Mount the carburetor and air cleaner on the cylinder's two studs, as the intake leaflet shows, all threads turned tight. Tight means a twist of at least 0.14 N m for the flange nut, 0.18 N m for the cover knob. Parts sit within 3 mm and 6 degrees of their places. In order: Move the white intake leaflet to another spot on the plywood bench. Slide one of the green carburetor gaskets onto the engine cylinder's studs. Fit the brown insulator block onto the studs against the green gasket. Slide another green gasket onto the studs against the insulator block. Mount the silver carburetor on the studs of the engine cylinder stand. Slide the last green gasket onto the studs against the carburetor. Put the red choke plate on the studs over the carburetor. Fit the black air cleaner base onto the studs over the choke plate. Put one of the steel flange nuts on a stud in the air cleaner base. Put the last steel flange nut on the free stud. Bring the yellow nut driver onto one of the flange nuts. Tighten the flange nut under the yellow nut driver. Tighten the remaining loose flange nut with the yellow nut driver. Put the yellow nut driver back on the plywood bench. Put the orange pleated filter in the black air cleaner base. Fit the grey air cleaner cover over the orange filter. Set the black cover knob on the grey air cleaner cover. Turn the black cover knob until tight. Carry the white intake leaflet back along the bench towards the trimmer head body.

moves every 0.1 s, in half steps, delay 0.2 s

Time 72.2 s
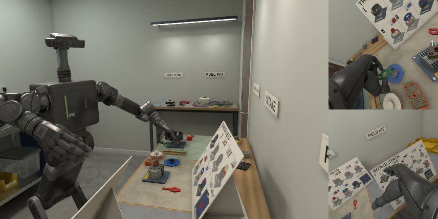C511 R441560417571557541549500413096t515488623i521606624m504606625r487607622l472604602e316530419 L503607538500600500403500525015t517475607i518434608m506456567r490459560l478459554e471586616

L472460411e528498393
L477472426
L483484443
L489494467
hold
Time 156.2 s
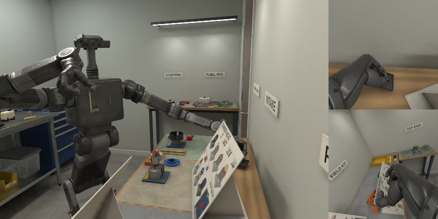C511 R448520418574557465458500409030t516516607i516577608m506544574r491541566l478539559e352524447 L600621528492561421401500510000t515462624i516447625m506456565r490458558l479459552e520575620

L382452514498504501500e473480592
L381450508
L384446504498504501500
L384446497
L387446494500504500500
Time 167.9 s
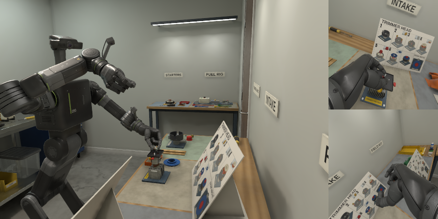C511 R480520454582557508510500400030t516516607i516577608m506544574r491541566l478539559e383524430 L493597504518561423403499476010t515471624i515436626m506457569r490460560l479461555e446593609

Lr500500502
Lm500500502r500500502l501500501
Ll501500501
L497492506
L495484512m500501501r500500501
L495468523t500499500i500501500
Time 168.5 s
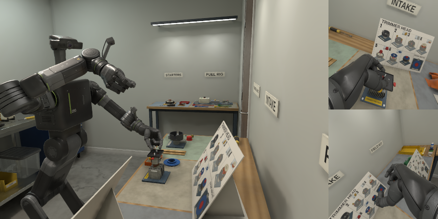C511 R480520454582557508510500400030t516516607i516577608m506544574r491541566l478539559e383524430 L492597504518561423403499476013t515473624i515433626m507456573r490459565l479461559e446593609

L496452534m500501501
L504442553499504498500e519480542
L515442576496506497500e519476572
L525448600495510498500e512474601
L532456612493512499500e502474615
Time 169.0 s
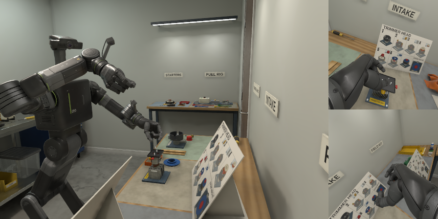C511 R479520454582557508510500400030t516516607i516577608m506544574r491541566l478539559e383524430 L493587513518560422403500478012t515472624i515434626m507457574r490460566l479461559e449590617

L535466618493512499500e492470623
L536474619495512498500e483464623
L536482619497514499500e476458623
L539486620500514500500e472452616
L541494621504514500500e468446609
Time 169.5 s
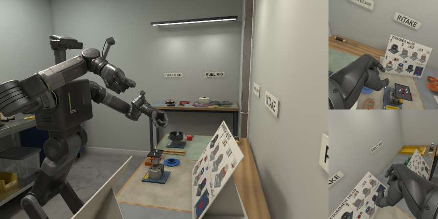C511 R480520454582557508510500400030t516516607i516577608m506544574r491541566l478539559e382524430 L501579540510557418401500487012t515472624i515434626m507457574r490460566l479461559e447583645

L540498619507514501500e468442595
L538504618512514500500e467440585
L538510618514512501500e469442572
L537514617518512499500
L537520614522512499500
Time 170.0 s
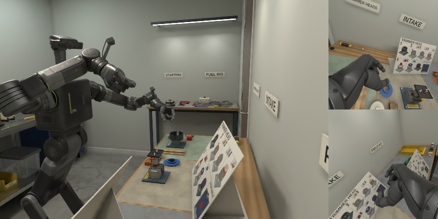C511 R480520454582557508510500400030t516516607i516577608m506544574r491541566l478539559e382524430 L511580568501562422400500498012t515472624i515434626m507457574r490460566l479461559e440569667

L536526611527514499500
L536530608531514499500
L535536609536514499500
L535538606538512495500
L533544603540512494500
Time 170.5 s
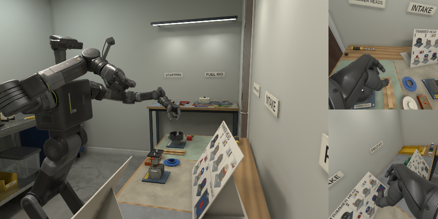C511 R480520454582557508510500400030t516516607i516577608m506544574r491541566l478539559e382524430 L520587595494578437400500509012t515472624i515434626m507457574r490460566l479461559e436562675

L531548597542512493500
L529550591542512493500
L528554589542510493500
L527558586542510493500
L525562582543510490500
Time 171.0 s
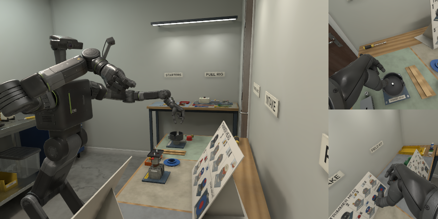C511 R480520455582557508510500400030t516516607i516577608m506544574r491541566l478539559e382524430 L528600619494594466402500518012t515472624i515434626m507457574r490460566l479461559e436561675

L524568576541510491500
L521574568538508490500e507508492
L514574547528506494500
L506568519518504495500
L498548501
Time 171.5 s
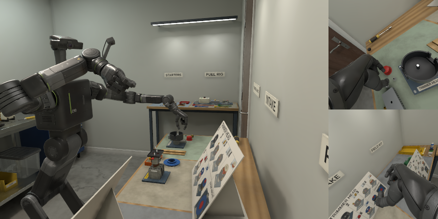C511 R480520455582557508510500400030t516516607i516577608m506544574r491541566l478539559e382525430 L534617637499600496403500525012t515472624i515434626m507457574r490460566l479461559e438562673

L496524497504500498500
hold
hold
hold
L499498498
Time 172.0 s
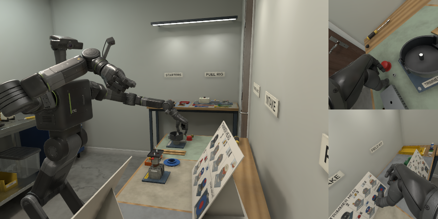C511 R480520455582557508510500400030t516516607i516577608m506544574r491541566l478539559e382524430 L534623637500600500403500526012t515472624i515434626m507457574r490460566l479461559e438565672

L496506493499504498500
L494520485499512498500
L491530480500516500500
L491534480500514500500
L494528485500510500500
L495522491
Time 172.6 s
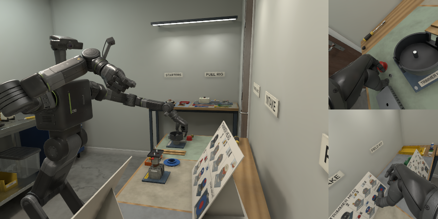C511 R480520455582557508510500400030t516516607i516577608m506544574r491541566l478539559e382524430 L533628634500600500406500534012t515472624i515434626m507457574r490460566l479461559e438567670

L495512496
hold
L497500499
hold
R497498499 Lt500495500i500506500
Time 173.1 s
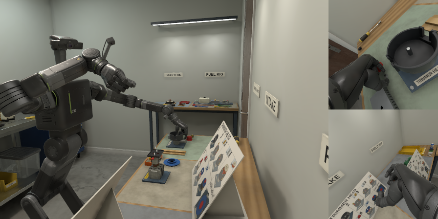C511 R480520455582557508510500400030t516516607i516577608m506544574r491541566l478539559e382524430 L533632633500600500407500536012t515472624i515434626m507457574r490460566l479461559e438569669

hold
Lt500495500i500507500
Lt500496500i501508499
Lt500496500
Lt500496500
Lt500498499i500504499
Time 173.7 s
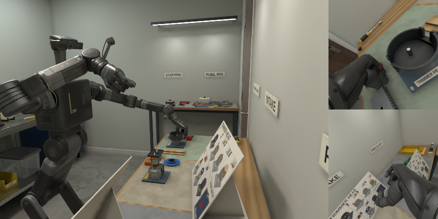C511 R480520454582557508510500400030t516516607i516577608m506544574r491541566l478539559e382524430 L533632633500600500407500536002t515466624i516441626m507457574r490460566l479461559e439569669

Lt500495498i501507498m500500498r500500497l500500498
Lm500500497
Lt500494499i501508498m500500497r500500497l500500497
Li501507498m500500497r500500497
Lt501495499m500500497l501499498
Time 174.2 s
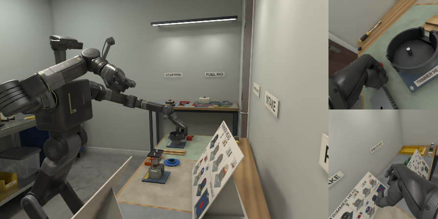C511 R480520454582557508510500400030t516516607i516577608m506544574r491541566l478539559e382524430 L533632633500600500407500536000t515465624i516443626m507457571r490460563l479461557e439569669

Lm500500497r500500497l501499498
L496498502
L496492502t501494498m500499498r500499498l500499498
L496480502
L498454501t500496499i501504499
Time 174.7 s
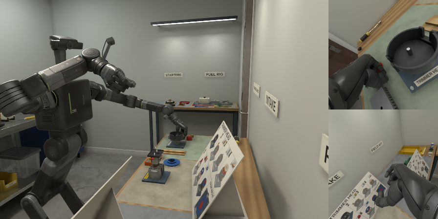C511 R480520454582557508510500400030t516516607i516577608m506544574r491541566l478539559e382524430 L533632633500600500407500536000t515465625i516444626m507457568r490460560l479460554e438568669

L500428500l500501501
L499402498m500500501r500500501
L497386499
L497374499e503454514
L497370499e506452511
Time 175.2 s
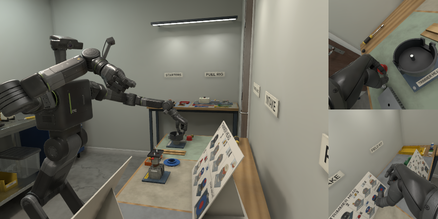C511 R480520455582557508510500400030t516516607i516577608m506544574r491541566l478539559e382524430 L533618633500600500407500536001t515465625i516443626m507456567r490459560l478460554e438563672

L495370491
L490376478
L482398446500496500500
L469426414500494500500
L463454390500492500500
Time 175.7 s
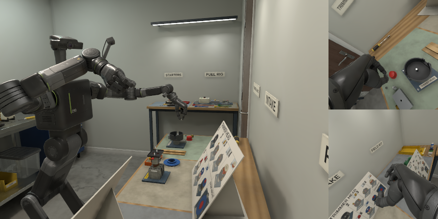C511 R480520455582557508510500400030t516516607i516577608m506544574r491541566l478539559e382524430 L532589631500600500407500535001t515465625i516443626m507456568r490459560l478460554e440553673

L458470382500490500500
L458484377500490500500
L458492377500490500500e539504454
L458496377500492500500t501494498i501506498
L459498379500492500500t501493498i501507498m500500499
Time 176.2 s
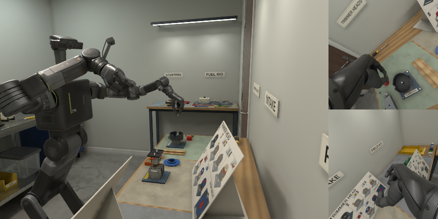C511 R480520454582557508510500400030t516516607i516577608m506544574r491541566l478539559e382524430 L522580602500600500404501528001t515465625i516443626m507456568r490459560l478460554e447554665

L458504377498490501500r500499499
L459506379498490501500t500494498i500506498
L459508379500490500500t500495499
L457508380500492500500i500505499e540502407
L457510380500490500500m500500501r500501501
